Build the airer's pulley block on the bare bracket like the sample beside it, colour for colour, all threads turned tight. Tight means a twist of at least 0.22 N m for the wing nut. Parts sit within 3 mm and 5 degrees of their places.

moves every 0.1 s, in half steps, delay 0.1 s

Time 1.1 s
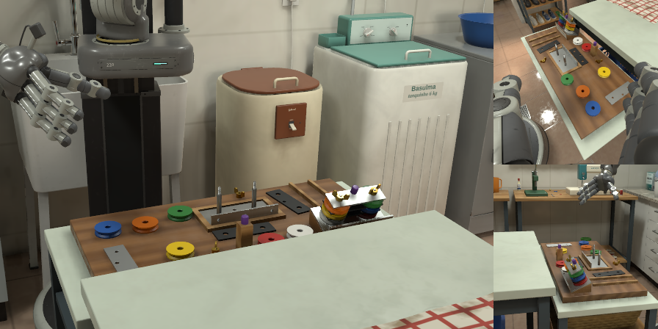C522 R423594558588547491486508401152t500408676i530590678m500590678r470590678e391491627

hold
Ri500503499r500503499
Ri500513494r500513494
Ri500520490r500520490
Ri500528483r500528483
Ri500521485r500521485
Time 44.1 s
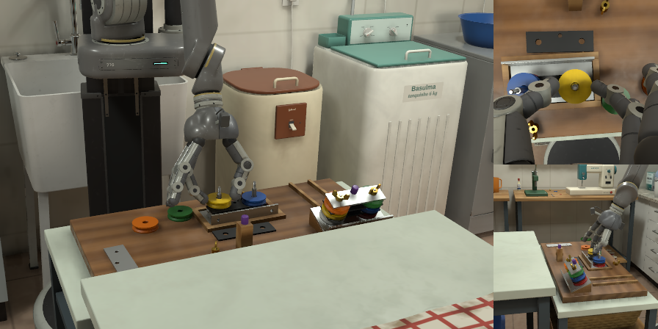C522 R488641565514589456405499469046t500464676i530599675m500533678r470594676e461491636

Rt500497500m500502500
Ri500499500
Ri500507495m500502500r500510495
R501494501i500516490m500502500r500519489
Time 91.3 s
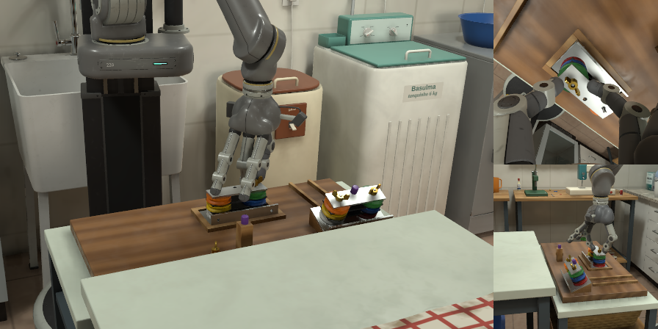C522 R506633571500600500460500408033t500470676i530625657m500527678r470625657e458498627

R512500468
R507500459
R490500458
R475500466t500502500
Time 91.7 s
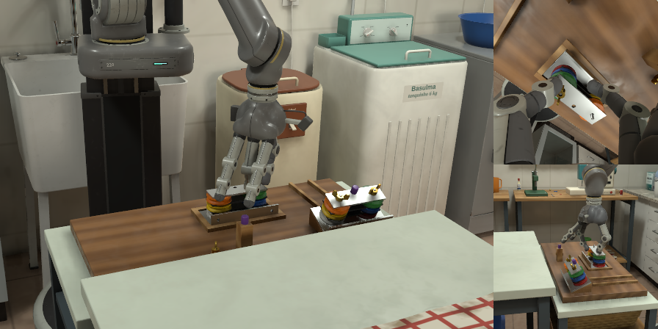C522 R508633564500600501460500408035t500468676i530625657m500527678r470625657e460502624

R462498481
R455500497t500504499
R456500517
R468500533t500503499
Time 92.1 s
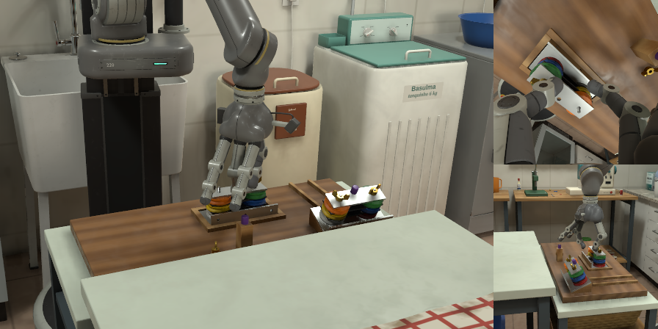C522 R501633561500600500460500408033t500471676i530625657m500527678r470625657e456502622

R487500543t500501500
R507502544
R525502537t500497501
R537500523t500496501
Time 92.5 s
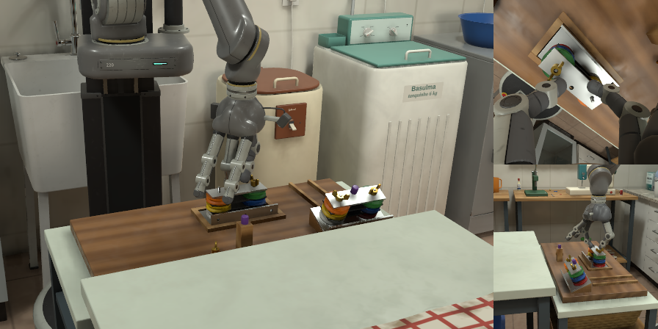C522 R499633569500600500460500408029t500475675i530625657m500527678r470625657e455497626

R544500504t500495501
R541500485t500495501
R530500468t500495501
R514500458
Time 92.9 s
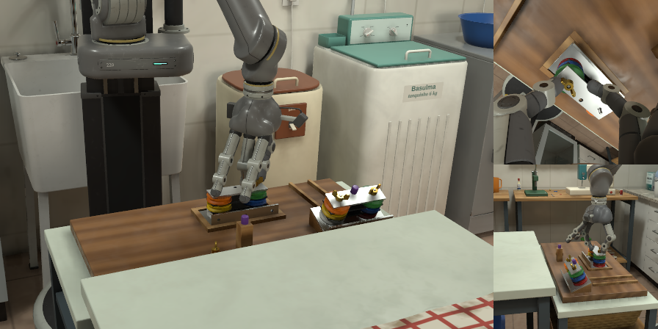C522 R507633569500600501460500408034t500469676i530625657m500527678r470625657e459499626

R494500457
R477500465t500502500
R462500478t500504500
R455500494t500505499
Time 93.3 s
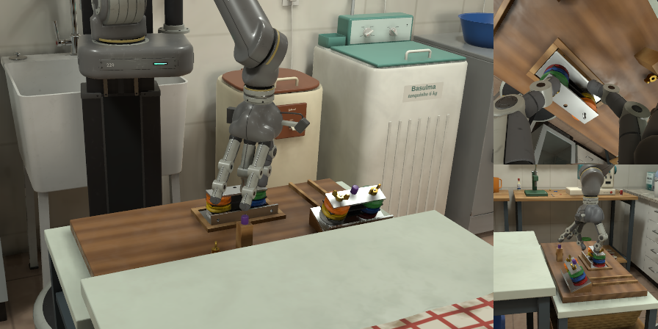C522 R506633561500600500460501408038t500465677i530625657m500527678r470625657e459503623

R455500516t500505499e473480503
R467500532t500504499
R485502543
R504500544
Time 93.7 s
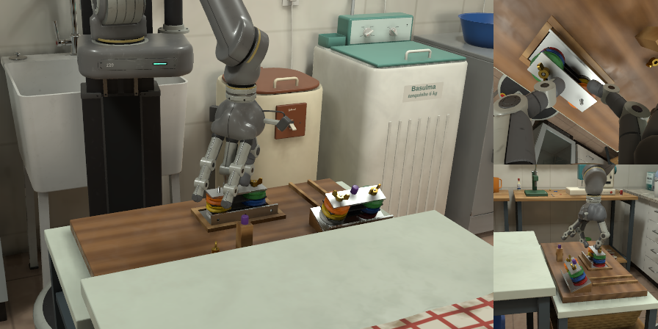C522 R498633564500600500460500408031t500473675i530625657m500527678r470625657e454499623

R523500538t500498501
R535500525t500497501
R544502507t500496501
R543502488t500496501
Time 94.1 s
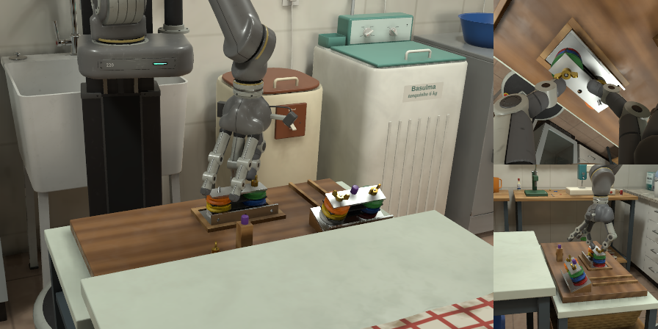C522 R503633571500600500460500408030t500474675i530625657m500527678r470625657e456497627

R533500471t500496501
R515498460t500497500
R496500456t500499500
R480500462t500501500
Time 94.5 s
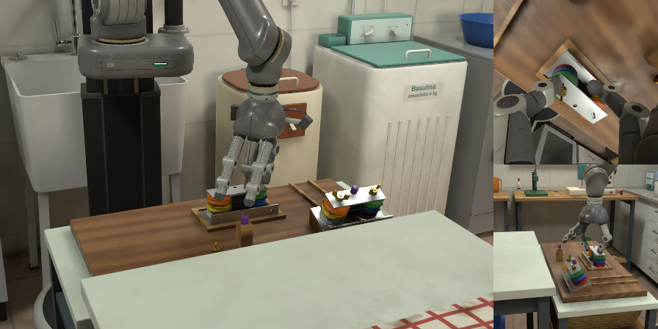C522 R508633564500600501461500408037t500467677i530625657m500527678r470625657e460502624

R465500475t500503499
R455500492t500504499
R454500511t500505499
R463500527t500504499
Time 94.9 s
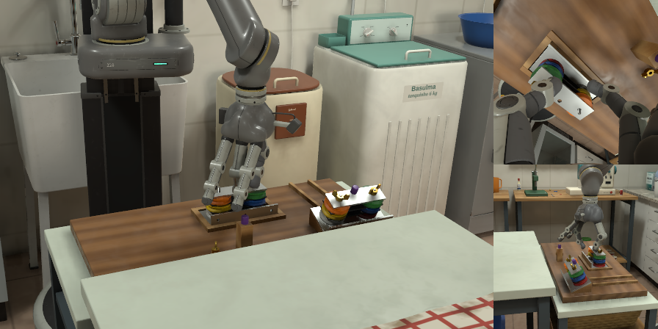C522 R501633560500600500460500408035t500469676i530625657m500527678r470625657e456502622

R480500541
R502500544
R522502540
R535502528t500497501
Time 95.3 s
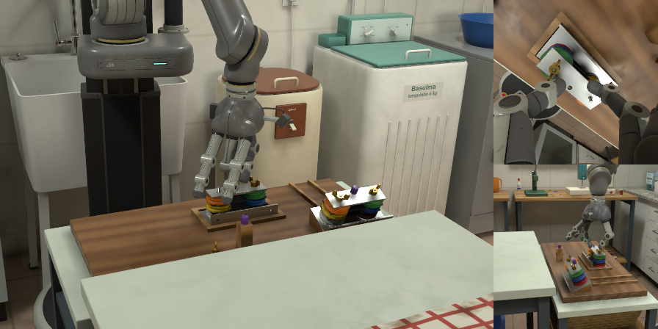C522 R499633568500600500460500408030t500474675i530625657m500527678r470625657e454497625

R542500511
R542500490t500496502
R533500471t500496501
R519500462t500497501
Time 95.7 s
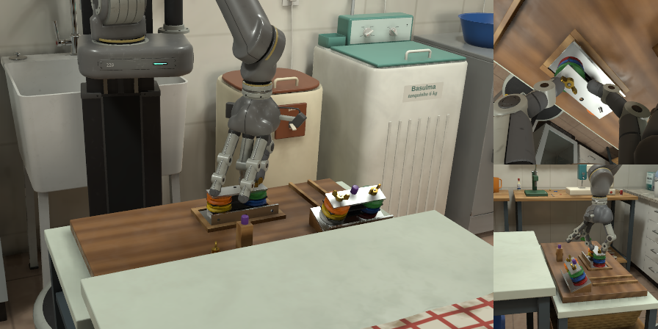C522 R507633569500600500460500408033t500470676i530625657m500527678r470625657e458499626

R500500457
R481500461t500501500
R465500472
R457500487t500504499
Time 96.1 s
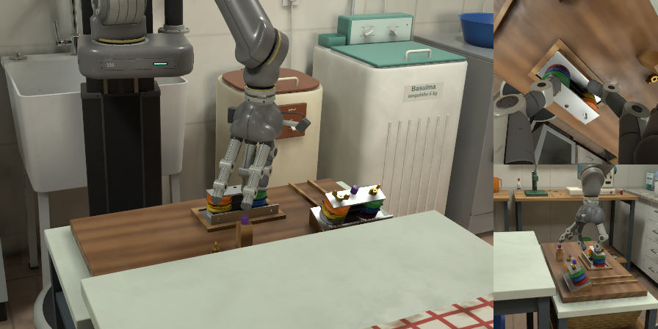C522 R506633561500600501460501408037t500466677i530625657m500527678r470625657e459503623

R454500509t500505499
R460500527t500504499
R476500540
R499500544
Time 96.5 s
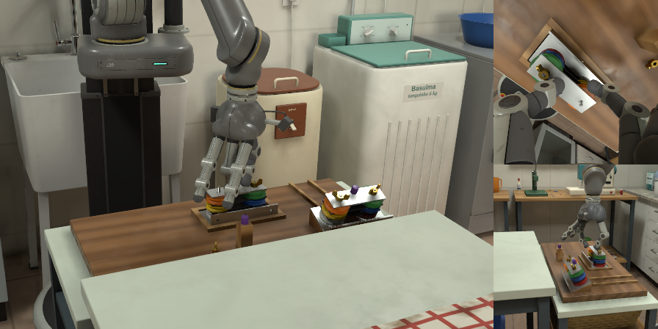C522 R498633563500600500460500408031t500472676i530625657m500527678r470625657e455499623

R519502539
R531502529t500504500m500494500
R533502516t500503501m500490501
R528502507t500503501m500491500
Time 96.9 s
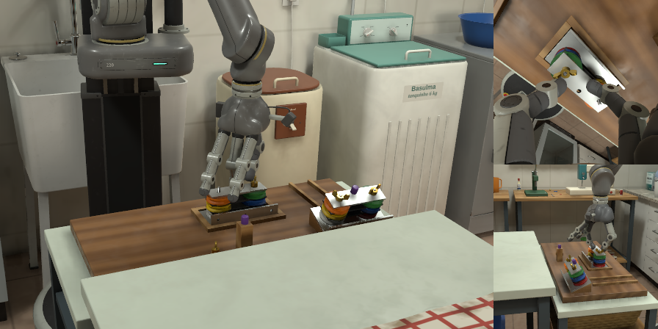C522 R502633571500600500460500408025t500476675i530625657m500524678r470625657e456497627

R518504503t500503501m500495500
R514504501t500499500m500498499
R511502504t500503499i500497502m500493497r500497503e499504496
R510502505t500504498i500494505m500490496r500493506
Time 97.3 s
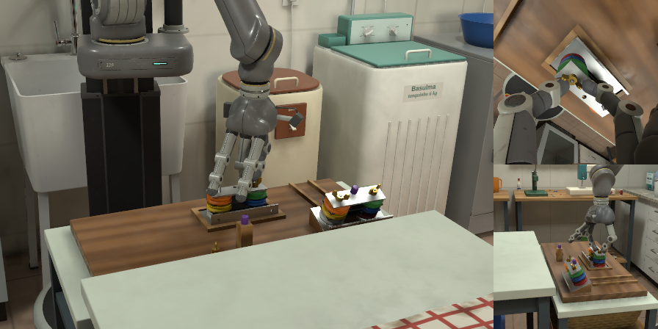C522 R505634572500600500460500408018t500478676i530624657m500519678r470625657e458498627

R504502502t500506498i500493506m500488496r500493506
Ri500492506m500492498r500492506
Rt500502500i500492506m500497500r500492506
Ri500492506r500492506
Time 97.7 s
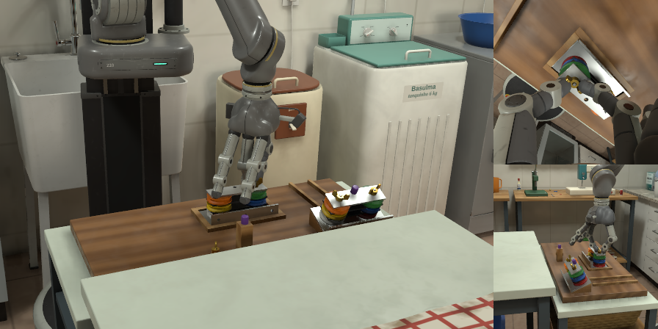C522 R506634572500600500460500408010t500481674i530616664m500514677r470616664e458498627

R500500500500516500500i500492505m500496499r500492505
R501500501500558500500i500492505r500493505
R501500501500592500500t500504499m500495498r500494503
R501500501500604500500i500493504m500494498r500495503
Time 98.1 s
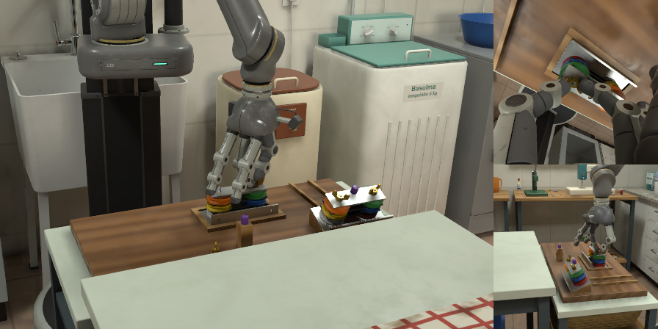C522 R506634572500600500435500424011t500481675i530606671m500515677r470607670e460498628

R500500500500606500500t500505499i500494503m500493498r500496502
R500500500500606500500i500494503r500494503
R500500500499604501500i500495502m500492497
R499502499499604501500i500495502r500495502
